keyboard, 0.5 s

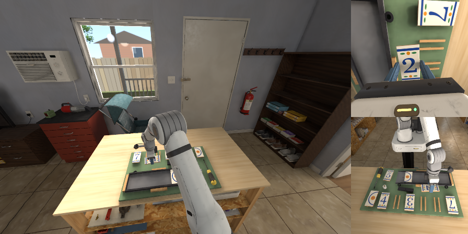R -169 672 594, -1 99 11, -21 -11 97, 54. Camera 749, 0 48 88, 100 0 0

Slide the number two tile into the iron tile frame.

> d93 r4 s33 k1 e37 j4 x9
